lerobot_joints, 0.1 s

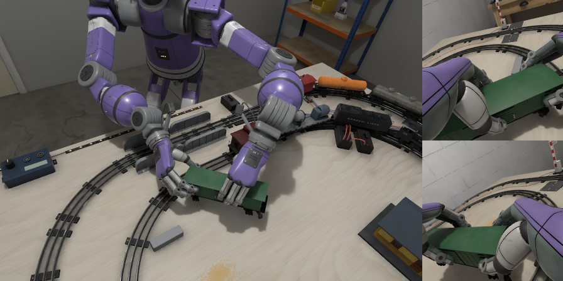R joints 90 -9 -66 60 -161 29 -80, 630 293 80, 9 88 -46, 99 -6 9, 46, tips 15 15 124, 20 77 125, 4 76 125, -13 74 122. L joints 100 61 -60 71 92 -57 -3, 639 375 86, 4 -24 -97, -98 16 -8, 47, tips 15 -15 124, 21 -77 125, 4 -76 125, -13 -75 122. Torso joints 367. Camera 1046 378 642, -71 -10 -70, -20 98 7
{"right_j1.pos": 90.3, "right_j2.pos": -8.8, "right_j3.pos": -66.0, "right_j4.pos": 60.3, "right_j5.pos": -161.0, "right_j6.pos": 29.2, "right_j7.pos": -79.5, "right_grip.pos": 48, "right_thumb_x.pos": 14.9, "right_thumb_y.pos": 14.8, "right_thumb_z.pos": 124.5, "right_index_x.pos": 20.3, "right_index_y.pos": 76.8, "right_index_z.pos": 125.3, "right_middle_x.pos": 3.7, "right_middle_y.pos": 75.6, "right_middle_z.pos": 125.1, "right_ring_x.pos": -12.7, "right_ring_y.pos": 74.0, "right_ring_z.pos": 121.6, "left_j1.pos": 100.2, "left_j2.pos": 61.2, "left_j3.pos": -59.8, "left_j4.pos": 70.7, "left_j5.pos": 92.1, "left_j6.pos": -57.0, "left_j7.pos": -2.9, "left_grip.pos": 48, "left_thumb_x.pos": 14.6, "left_thumb_y.pos": -14.7, "left_thumb_z.pos": 124.4, "left_index_x.pos": 21.2, "left_index_y.pos": -76.5, "left_index_z.pos": 125.3, "left_middle_x.pos": 3.6, "left_middle_y.pos": -76.0, "left_middle_z.pos": 124.9, "left_ring_x.pos": -13.0, "left_ring_y.pos": -75.3, "left_ring_z.pos": 121.7, "t1.pos": 366.7}

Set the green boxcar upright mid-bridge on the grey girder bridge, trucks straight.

{"right_j1.pos": 92.6, "right_j2.pos": -2.0, "right_j3.pos": -70.8, "right_j4.pos": 66.0, "right_j5.pos": -150.1, "right_j6.pos": 24.5, "right_j7.pos": -83.5, "right_grip.pos": 33, "right_thumb_x.pos": 16.4, "right_thumb_y.pos": 41.9, "right_thumb_z.pos": 118.4, "right_index_x.pos": 20.1, "right_index_y.pos": 61.4, "right_index_z.pos": 122.4, "right_middle_x.pos": 4.1, "right_middle_y.pos": 66.2, "right_middle_z.pos": 122.6, "right_ring_x.pos": -12.3, "right_ring_y.pos": 70.0, "right_ring_z.pos": 120.7, "left_j1.pos": 101.7, "left_j2.pos": 67.1, "left_j3.pos": -64.8, "left_j4.pos": 85.4, "left_j5.pos": 83.2, "left_j6.pos": -53.5, "left_j7.pos": 16.1, "left_grip.pos": 33, "left_thumb_x.pos": 16.9, "left_thumb_y.pos": -41.9, "left_thumb_z.pos": 118.5, "left_index_x.pos": 20.8, "left_index_y.pos": -61.1, "left_index_z.pos": 122.4, "left_middle_x.pos": 3.8, "left_middle_y.pos": -68.5, "left_middle_z.pos": 123.1, "left_ring_x.pos": -12.7, "left_ring_y.pos": -71.0, "left_ring_z.pos": 120.9, "t1.pos": 366.1}
